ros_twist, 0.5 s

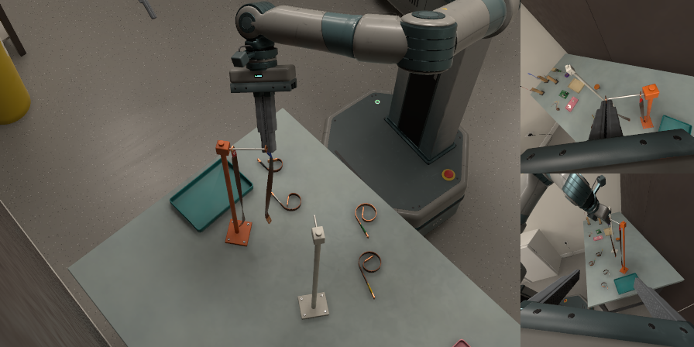R 652 -191 1303, -1 79 -61, 94 -20 -27, 128. L 694 228 1247, 35 60 -72, 67 -70 -26, 2. Camera 1094 870 2474, -25 -43 -87, -82 57 -5

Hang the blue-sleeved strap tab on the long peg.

right_twist: {linear: {x: 0.000, y: 0.000, z: 0.000}, angular: {x: 0.00, y: 0.00, z: 0.00}}
right_gripper: {position: 0.128}
left_twist: {linear: {x: 0.046, y: -0.050, z: -0.019}, angular: {x: 0.00, y: 0.00, z: 0.00}}
left_gripper: {position: 0.000}
